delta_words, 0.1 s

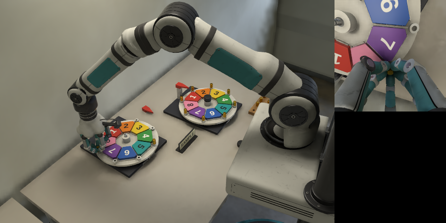R -319 840 844, 0 100 0, -91 0 -42, 12, tips 0 -14 145, 13 -4 146, 8 12 147, -8 12 147, -14 -5 146. Base. Camera 912, -5 63 77, 100 7 0

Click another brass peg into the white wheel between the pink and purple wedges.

R up 7 ccw 1 open 10t500495500i506498500m504504499r496504499l496498499 B500500500
